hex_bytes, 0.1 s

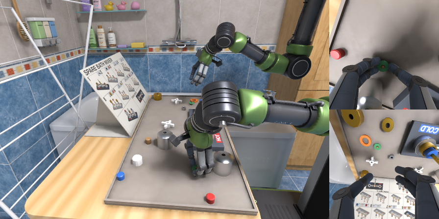R 131 252 856, -43 90 1, 12 7 -99, 49, tips 0 -33 146, 12 32 147, -12 33 147. L 81 378 411, -1 100 0, -37 -1 93, 17, tips 0 17 145, 12 -16 146, -12 -19 146. Base. Camera 406, -1 43 90, 100 3 0

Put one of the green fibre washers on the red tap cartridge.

8357C18AD76A90068E9C4800800800800800800800800800800800800800800800FAD800800800800800800800800800800800800
